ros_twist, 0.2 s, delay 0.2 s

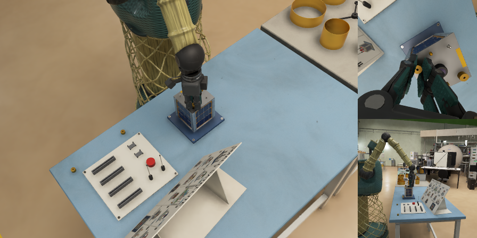R 658 -215 1047, -1 1 -100, -79 61 1, 13. Base. Camera 1339 -561 2056, -53 22 -82, 49 87 -8

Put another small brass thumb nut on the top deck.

twist: {linear: {x: 0.000, y: -0.001, z: 0.020}, angular: {x: -0.02, y: 0.00, z: 0.01}}
gripper: {position: 0.028}
cmd_vel: {linear: {x: 0.000, y: 0.000}, angular: {z: 0.00}}
